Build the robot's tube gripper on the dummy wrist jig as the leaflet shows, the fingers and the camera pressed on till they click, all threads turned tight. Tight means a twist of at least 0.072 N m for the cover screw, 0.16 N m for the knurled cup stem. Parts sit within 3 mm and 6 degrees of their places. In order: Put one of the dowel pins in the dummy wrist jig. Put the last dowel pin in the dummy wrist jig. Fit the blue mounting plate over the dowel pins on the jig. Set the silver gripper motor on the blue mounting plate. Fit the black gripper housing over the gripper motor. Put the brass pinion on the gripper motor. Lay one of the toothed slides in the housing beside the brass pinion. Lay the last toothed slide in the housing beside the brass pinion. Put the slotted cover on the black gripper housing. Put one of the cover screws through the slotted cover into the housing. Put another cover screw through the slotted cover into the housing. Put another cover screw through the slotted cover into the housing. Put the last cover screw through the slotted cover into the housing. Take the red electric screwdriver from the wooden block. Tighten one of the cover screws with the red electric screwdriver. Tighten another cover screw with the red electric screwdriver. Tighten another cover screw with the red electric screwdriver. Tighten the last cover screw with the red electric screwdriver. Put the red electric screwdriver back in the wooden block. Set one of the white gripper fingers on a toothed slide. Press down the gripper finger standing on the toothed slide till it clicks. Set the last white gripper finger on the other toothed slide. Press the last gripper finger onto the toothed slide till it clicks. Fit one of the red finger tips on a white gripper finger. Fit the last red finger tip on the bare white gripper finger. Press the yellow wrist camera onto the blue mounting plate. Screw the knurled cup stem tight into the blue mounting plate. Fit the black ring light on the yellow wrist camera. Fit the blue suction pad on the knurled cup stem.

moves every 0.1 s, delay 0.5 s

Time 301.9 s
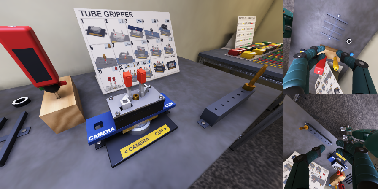C537 R574488284500600499471499404028t500477646i512522647m488522647e630446241 L417490285500600500424500565028t500523646i512478647m488478646e368433228 E500538

hold
hold
B500499500
B502497498
B505492494
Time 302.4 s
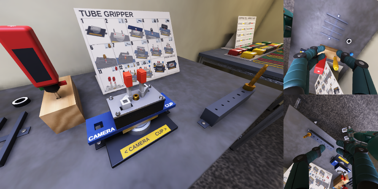C537 R582490283500600500468500405028t500477646i512522647m488522647e633445231 L417490285500600500424500565028t500523646i512478647m488478646e368433228 E500538

B509487490
R502501502 B512482487
B515477484
B517473481
B519469478
B521467476
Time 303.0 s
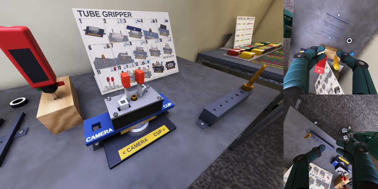C537 R581490283501600501468501405028t500477646i512522647m488522647e634445231 L417490285500600500424500565028t500523646i512478647m488478646e368433228 E500538

B522465475
B523464474
B523464474
B522465474
B521466475
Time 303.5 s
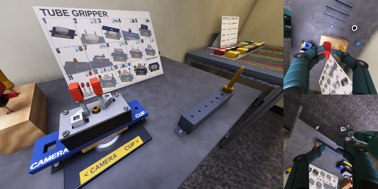C537 R581490284501600500468501405028t500477646i512522647m488522647e634445231 L417490285500600500424500565028t500523646i512478647m488478646e368433228 E500538

B519469477
B517472480
B515476483
B513480486
B510485489
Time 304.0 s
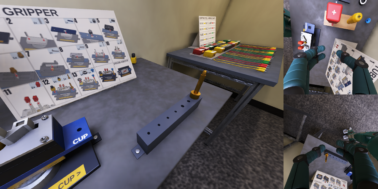C537 R581490284501600500468501405028t500477646i512522647m488522647e633445231 L417490285500600500424500565028t500523646i512478647m488478646e368433228 E500538

B507490493
B503496497
B504497497
R498499499500500500500 B510492492
B518485485
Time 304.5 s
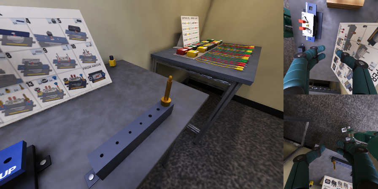C537 R581490284500600500468500405028t500477646i512522647m488522647e633445231 L417490285500600500424500565028t500523646i512478647m488478646e368433228 E500538

B526479479
R504502503 B533473473
B538469469
B541466467
B542465466
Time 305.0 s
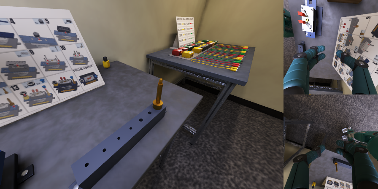C537 R581489283501600501468501405028t500477646i512522647m488522647e634445232 L417490285501600500424500565028t500523646i512478647m488478646e369433229 E500538

B542465466
B540467467
B536470470
B531474474
B525479479
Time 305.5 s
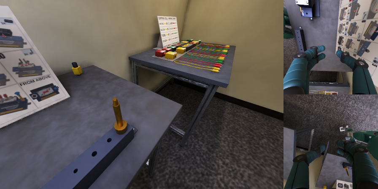C537 R581490284500600500468501405028t500477646i512522647m488522647e634445231 L417490285500600500424500565028t500523646i512478647m488478646e368433228 E500538

B518486485
B510493492
hold
hold
hold
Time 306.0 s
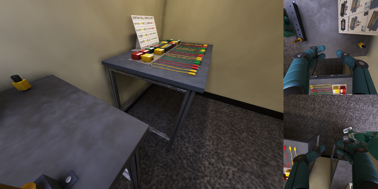C538 R581490284500600500468500405028t500477646i512522647m488522647e633445231 L417490285500600500424500565028t500523646i512478647m488478646e368433228 E500538

hold
hold
hold
hold
hold
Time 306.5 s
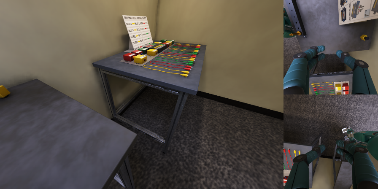C537 R581490284500600500468500405028t500477646i512522647m488522647e634445231 L417490285500600500424500565028t500523646i512478647m488478646e368433228 E500538

hold
hold
L503497510t500503500i500497500m500497500
L504495521500498500500
L497499532500496500500i500498500m500497500
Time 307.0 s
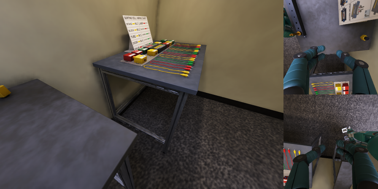C537 R581490284500600500468500405028t500477646i512522647m488522647e633445231 L417490285500600500424500565028t500523646i512478647m488478646e368433228 E500538

L487505540499494499500
L475512545499493499500
L465518546500492499500
L459523542500491499500e507505519
L455527538500491500500
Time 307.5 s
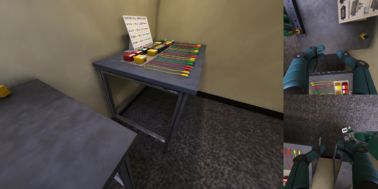C537 R581490284500600500468500405028t500477646i512522647m488522647e633445231 L418489290500600500423500564032t500525646i512476647m488477646e370431232 E500538

L454529533501492500500
L452534528501493500500
L453537521500493500500
L456540513500493500500
L463538504501495500500
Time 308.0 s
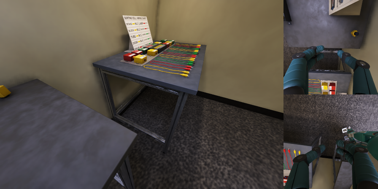C537 R581490284500600500468500405028t500477646i512522647m488522647e633445231 L403497313503600497415504553034t500526646i512475647m488475646e375433245 E500538

L472533496501497500500
L482525493501498500500
L490518494
L496510497
hold
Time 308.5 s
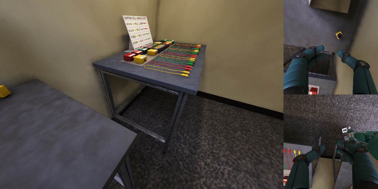C537 R581490284500600500468500405028t500477646i512522647m488522647e633445231 L378516326504600497409505540034t500526646i512475647m488475646e377443255 E500538

L500500500
hold
hold
hold
L500509499
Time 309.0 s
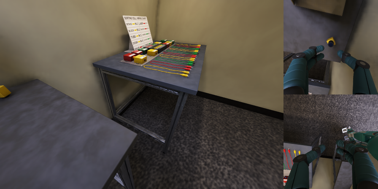C537 R581490284500600500468500405028t500477646i512522647m488522647e633445231 L369528324505600498407505537034t500526646i512475647m488475646e375448254 E500538

L500519498500501500500
L501527498499502500500
L500530499500502500500
L500526500
L500518500
L500509500
hold
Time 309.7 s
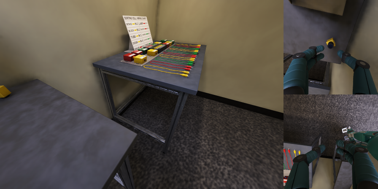C537 R581490284500600500468500405028t500477646i512522647m488522647e633445231 L369533324504600498408505538034t500526646i512475647m488475646e375450255 E500538

hold
hold
Lt500491500i500509500m500508500
L500499499t500487500i500512500m500512500
Li500512500m500512500
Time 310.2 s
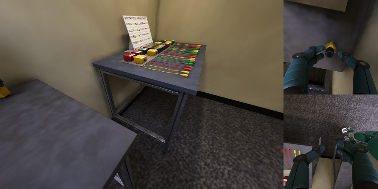C537 R581490284500600500468500405028t500477646i512522647m488522647e633445231 L369544323504600497408505539034t500526646i512475647m488475646e375455257 E500538

Lt500492497i500507498m500506498
Lt500482491i500514494m500513495
Lt500473485i500520490m500519491
L500498500i500520491m500520492
L500496500t500473485i500522490m500521490
L500492500m500522490e501493501
L500489500
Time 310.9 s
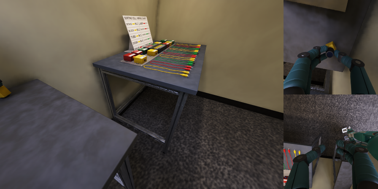C537 R581490284500600500468500405028t500477646i512522647m488522647e633445231 L369544323504600498408505540014t500516646i512485647m488485647e375455257 E500538

L500487500
L500486500
L501489500
L500495500
hold
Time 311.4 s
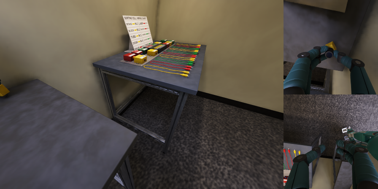C537 R581490284500600500468500405028t500477646i512522647m488522647e633445231 L369542323504600498408505540010t500513644i512486646m488486646e375454257 E500538

hold
hold
L501490499
L502478499
L503467498
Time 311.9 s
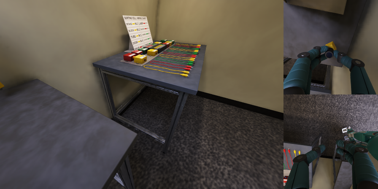C537 R582490284500600500468500405028t500477646i512522647m488522647e633445231 L369536323504600498408505540010t500513644i512486646m488486646e375451255 E500538

L506460495
L511452491
L517448487
L523448482500500501500
L528451478
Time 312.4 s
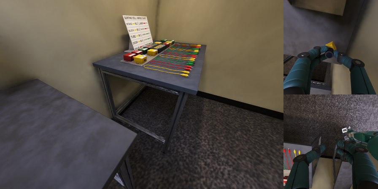C537 R581490284500600500468500405028t500477646i512522647m488522647e633445231 L369530323504600498408505539010t500513644i512486646m488486646e375449254 E500538

L532456474499500501500
L536460471
L539465470500500500500e496489481
L541469468500500500500
L542475466499500501500
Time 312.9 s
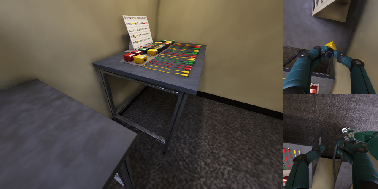C537 R581490284500600500468500405028t500477646i512522647m488522647e633445231 L378503316503600499408503539010t500513644i512486646m488486646e372438244 E500538

L543483467499500501500
L539488471
L531494475499500500500
L523501482
L515506489
